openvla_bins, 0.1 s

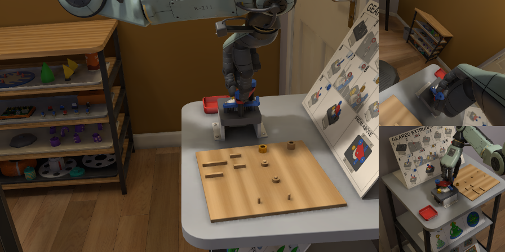R 113 -78 931, 8 89 45, -27 -42 87, 18, tips 21 36 149, 31 74 151, 7 73 149, -13 52 68. Camera 483, -7 -89 -45

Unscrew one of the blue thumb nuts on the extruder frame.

128 128 129 129 149 139 39 128 128 128 128 129 128 128 128 128 128 128 128
